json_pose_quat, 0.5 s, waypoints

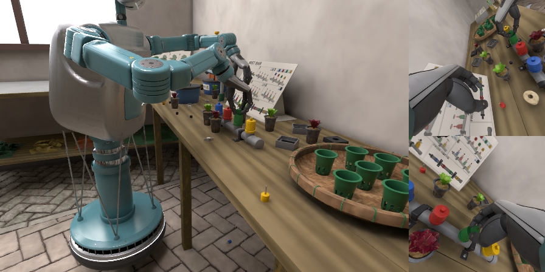R 583 -74 859, 1 0 -100, 92 40 1, 10, tips 13 34 123, 24 57 124, 6 61 124. L 584 221 919, 0 0 -100, -80 61 0, 32, tips 15 -24 124, 23 -70 125, 7 -70 125. Base. Camera 585 -961 1078, -14 93 -34, 99 15 1
{"right": {"position": [0.583, -0.074, 0.859], "rotation": [0.005, 0.547, 0.837, 0.004], "gripper": 0.010, "thumb": [0.013, 0.034, 0.123], "index": [0.024, 0.057, 0.124], "middle": [0.006, 0.061, 0.124]}, "left": {"position": [0.584, 0.221, 0.919], "rotation": [0.001, 0.444, -0.896, 0.001], "gripper": 0.032, "thumb": [0.015, -0.024, 0.124], "index": [0.023, -0.070, 0.125], "middle": [0.007, -0.070, 0.125]}, "base": [0.000, 0.000, 0.000]}

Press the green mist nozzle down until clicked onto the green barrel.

{"right": {"position": [0.583, -0.075, 0.861], "rotation": [-0.001, 0.537, 0.844, 0.000], "gripper": 0.024, "thumb": [0.014, 0.027, 0.124], "index": [0.025, 0.067, 0.125], "middle": [0.006, 0.068, 0.125]}, "left": {"gripper": 0.031, "thumb": [0.015, -0.023, 0.124]}}
